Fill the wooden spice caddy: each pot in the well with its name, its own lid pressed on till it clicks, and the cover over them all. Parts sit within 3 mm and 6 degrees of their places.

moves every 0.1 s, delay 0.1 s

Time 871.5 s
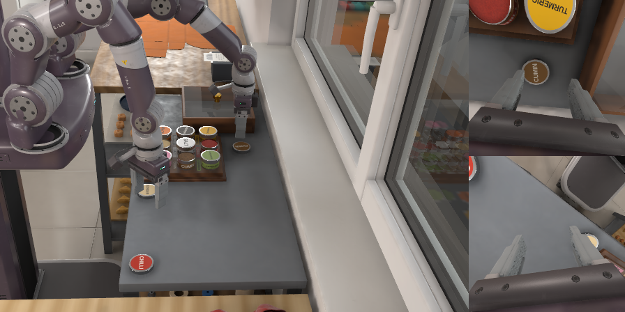C534 R458709505500600501423499564071e434586509 L515714598500600501494499600070e458617604

R498506445 L503510491499496499500
R499506445499500499500
R499507445
R499508448
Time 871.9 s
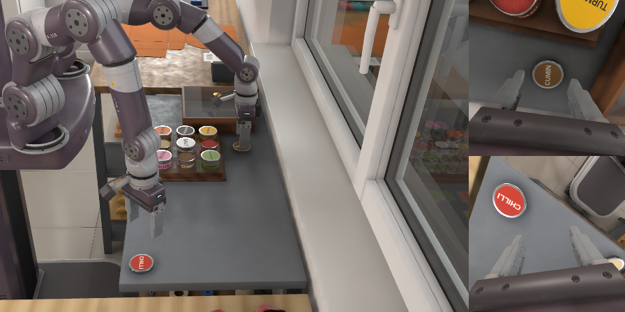C534 R458712481500600502423499564071e434590494 L516716596500600500491500600070e458619603

R499510456
R499509469
R499504485
R499500496
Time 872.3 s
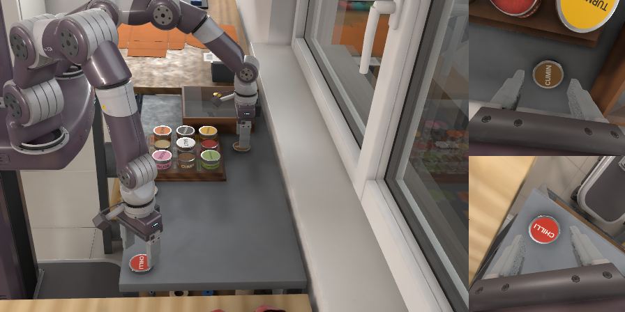C534 R458715468500600501423499564071e435595485 L516717595500600500491500600070e458619603

hold
hold
hold
hold
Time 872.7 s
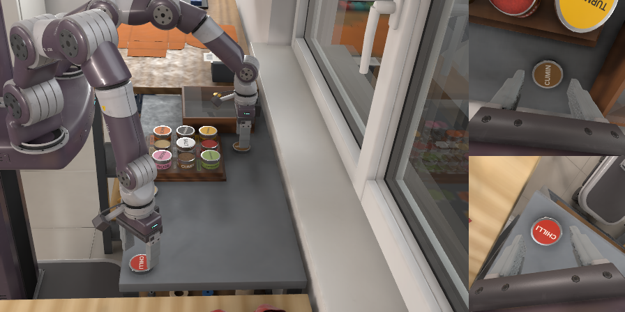C534 R458715468500600500423500564071e435595485 L516716596501600500491500600070e458619603

R500499502 L499499501
L499499502
hold
hold
hold
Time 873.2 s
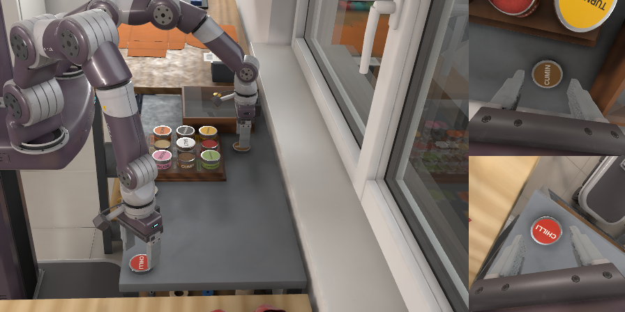C534 R458715468500600500423500564071e435595486 L516716596501600500491500600070e458619603

L499509501
L499518501
L499518501
L499512501
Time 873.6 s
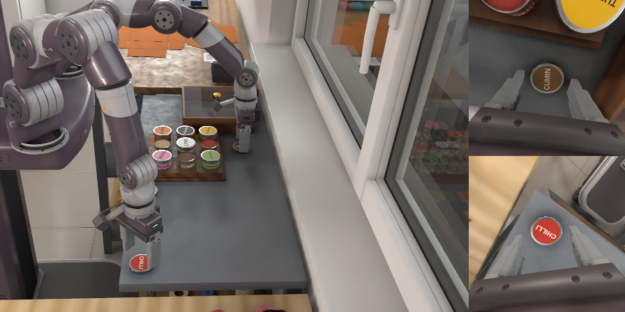C534 R458715468500600500423500564071e435595486 L516722596500600500491500600070e460624603

L498506501500500500500
hold
hold
hold
L500499501500500500460
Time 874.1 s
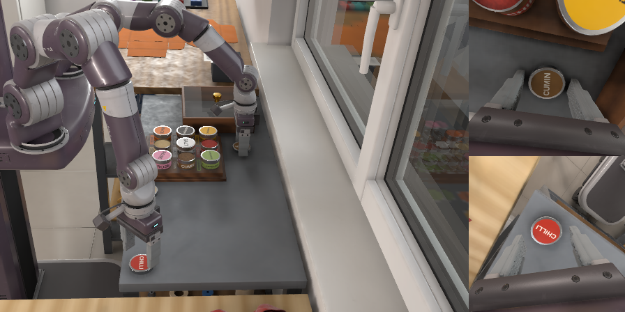C534 R458715468500600500423500564071e435595486 L516724596500600500491500600070e460625603

L500499501500500500460
L499499501500500500460
L498500501500500500490
L498498500500500500490
